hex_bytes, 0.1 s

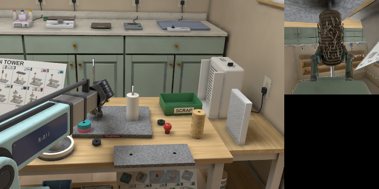R -196 540 1252, -27 43 86, -96 0 -29, 53. Base. Camera 1405, 1 39 92, 100 -3 0

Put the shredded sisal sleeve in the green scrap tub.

6FF7FF7858008008008D0800800800
